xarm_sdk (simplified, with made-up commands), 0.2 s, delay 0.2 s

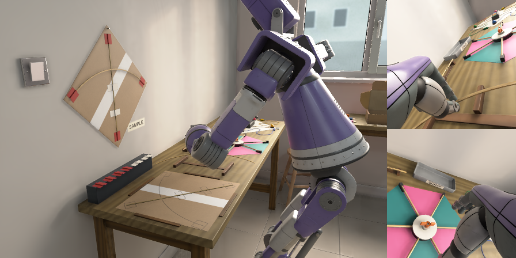R 335 -484 195, 0 0 -100, 89 -45 0, 96, tips 15 -12 123, 21 106 124, 4 106 125, -13 107 122. L 452 -110 75, 13 -31 -94, -54 77 -33, 0, tips 15 -40 124, 16 -54 126, 6 -45 65, -11 -42 57. Base. Camera -157 1078 561, 46 -85 -27, -88 -47 -2
right.set_servo_cartesian([335.4, -484.1, 194.7, 179.8, -0.1, 63.4])
right.set_gripper_position(850)
right.move_thumb(14.9, -12.1, 123.1)
right.move_index(21.1, 105.7, 124.2)
right.move_middle(4.0, 106.3, 125.3)
right.move_ring(-12.5, 106.7, 121.6)
left.set_servo_cartesian([452.4, -110.2, 74.8, -160.8, -4.0, -146.2])
left.set_gripper_position(0)
left.move_thumb(14.8, -39.6, 124.4)
left.move_index(16.2, -53.8, 126.1)
left.move_middle(6.3, -44.5, 64.7)
left.move_ring(-10.6, -42.1, 57.0)
base.move(0.0, 0.0, 0.0)

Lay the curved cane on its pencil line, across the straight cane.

right.set_servo_cartesian([335.5, -484.4, 194.7, 179.8, 0.0, 63.4])
right.move_index(21.1, 105.6, 124.3)
right.move_ring(-12.6, 106.7, 121.6)
left.set_servo_cartesian([449.0, -50.1, 75.9, -162.0, -4.5, -127.8])
left.move_thumb(15.8, -48.6, 121.4)
left.move_index(18.1, -43.7, 122.5)
left.move_middle(6.3, -44.5, 64.6)
left.move_ring(-10.7, -42.1, 56.9)
base.move(-0.2, -0.2, 0.0)
